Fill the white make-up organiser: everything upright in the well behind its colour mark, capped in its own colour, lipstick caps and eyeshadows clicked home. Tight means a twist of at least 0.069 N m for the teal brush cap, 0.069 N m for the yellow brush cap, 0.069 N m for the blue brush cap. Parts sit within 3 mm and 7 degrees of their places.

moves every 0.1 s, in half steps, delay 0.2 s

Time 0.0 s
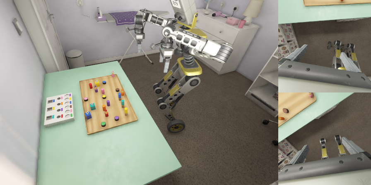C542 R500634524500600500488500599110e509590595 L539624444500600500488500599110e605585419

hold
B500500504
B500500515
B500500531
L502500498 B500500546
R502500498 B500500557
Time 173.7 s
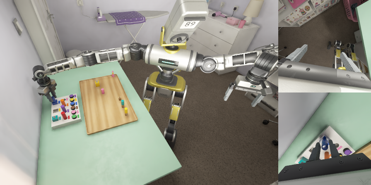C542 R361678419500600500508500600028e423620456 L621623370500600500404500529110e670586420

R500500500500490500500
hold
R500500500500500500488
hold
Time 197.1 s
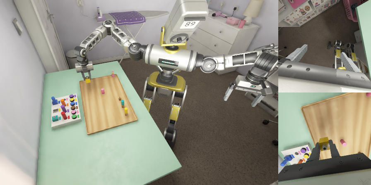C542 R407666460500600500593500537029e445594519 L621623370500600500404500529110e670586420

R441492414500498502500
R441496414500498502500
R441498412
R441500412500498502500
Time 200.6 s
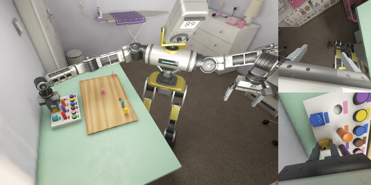C542 R369686403500600500592500540029e426626446 L621623370500600500404500529110e670586420

hold
hold
hold
R500484500
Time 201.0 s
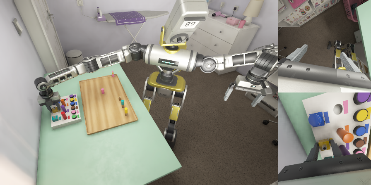C542 R369687403500600500592500540038e426626446 L621623370500600500404500529110e670586420

R500464500
R502436500
R508418500
R530428500500498500500
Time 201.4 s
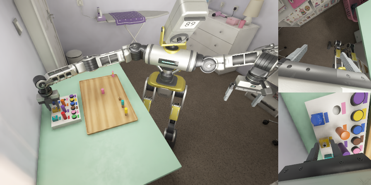C542 R369682403500600500592500540038e426625447 L621623370500600500404500529110e670586420

R554450501500496500500
R574468502500496498500
R592482502500496498500
R606494500500496498500
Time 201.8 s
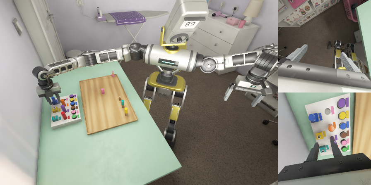C542 R377668403499600500591501542038e423621456 L621623370500600500404500529110e670586420

R612500503500496498500
R612502503500496498497
R612502501500496498500
R610502501500496498500
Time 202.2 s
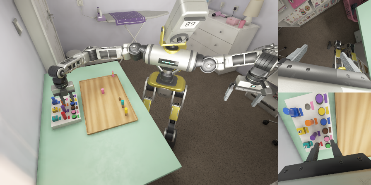C542 R399666403499600500589501545036e422620470 L621623370500600500404500529110e670586420

R610502501500494498500
R612500501
R612500501500496498500e498498494
R610502501500496498500
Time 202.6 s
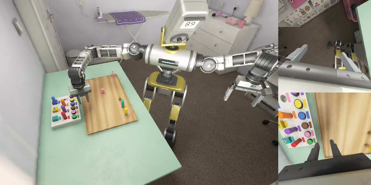C542 R422666403499600500588501548035e422618475 L621623370500600500404500529110e670586420

R610500501500496498500
R610500501500494498500
R608500501
R608502501500496498500
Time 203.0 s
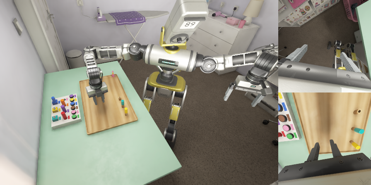C542 R446666403500600500586500550035e422619471 L621623370500600500404500529110e670586420

R608504501500496500500
R606510500500494500500
R596524502
R576536503500496498500
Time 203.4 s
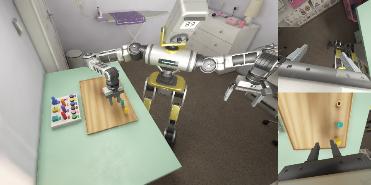C542 R469667403499600500584501554035e423625459 L621623370500600500404500529110e670586420

R544540501
R516532499
R502518500
hold
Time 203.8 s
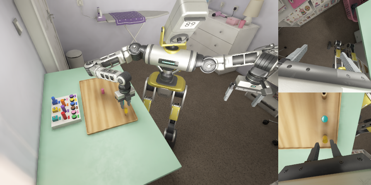C542 R483674403500600500583500556035e428633447 L621623370500600500404500529110e670586420

hold
R500506500
R500514500
R500526500
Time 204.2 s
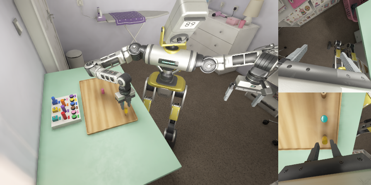C542 R483675403500600500583500556035e428634448 L621623370500600500404500529110e670586420

R500534500
R500530500
R500520500
R498510500
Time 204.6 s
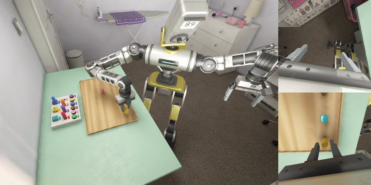C542 R483681403500600500583500556035e428635449 L621623370500600500404500529110e670586420

hold
R500500500
R502500500500500500465
hold
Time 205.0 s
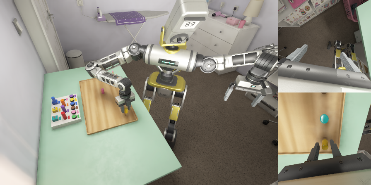C542 R483683403500600500583500556035e428636450 L621623370500600500404500529110e670586420

hold
hold
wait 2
R500484500
R498462500500498500500
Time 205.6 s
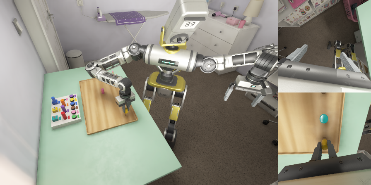C542 R483683403500600500583500556019e428636449 L621623370500600500404500529110e670586420

R490436499500494500500
R480418501500486500500
R452418499500478500500
R424430499502472500500
